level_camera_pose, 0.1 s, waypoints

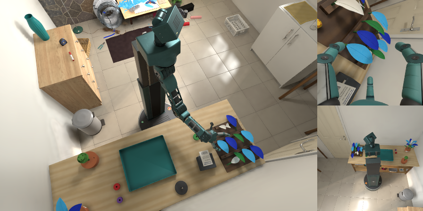R 462 1305 284, 79 59 -13, 36 -64 -68, 135, tips 0 -76 153, 65 38 153, -65 38 153. Base. Camera 1478, -1 92 40, 100 1 0
R615826321579559487536436432135t500500500i500500500m500500500 B500500500

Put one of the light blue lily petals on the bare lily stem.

R612826321594531483518417447113t500508500i488493500m512493500
